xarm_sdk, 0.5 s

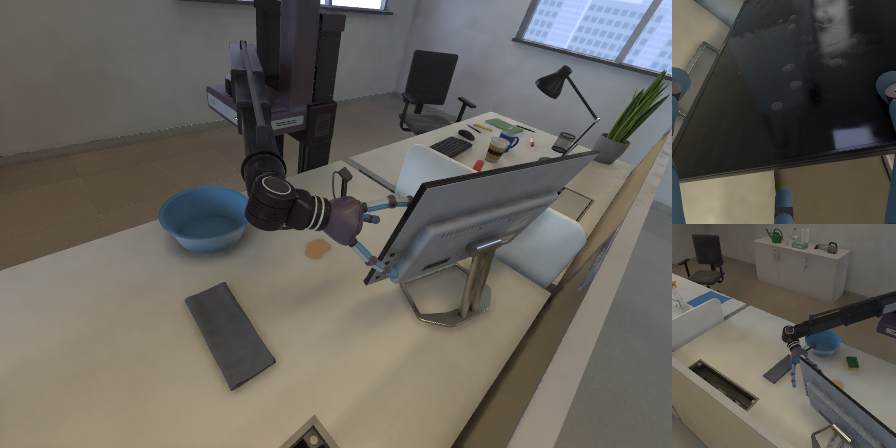R 252 900 276, -82 50 -28, 38 84 39, 142, tips 0 -82 147, 69 42 147, -71 41 147. Camera 687 1126 653, -59 -51 -63, -73 67 14
arm.set_servo_cartesian([251.5, 900.2, 276.1, 126.2, -61.5, -154.3])
arm.set_gripper_position(850)
arm.move_thumb(0.0, -82.0, 146.6)
arm.move_index(68.6, 42.4, 146.8)
arm.move_middle(-70.9, 40.9, 146.9)

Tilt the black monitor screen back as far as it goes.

arm.set_servo_cartesian([267.9, 914.5, 274.5, 127.2, -61.8, -149.5])
arm.move_thumb(0.0, -81.8, 146.7)
arm.move_index(65.1, 46.5, 147.3)
arm.move_middle(-70.8, 40.5, 147.3)
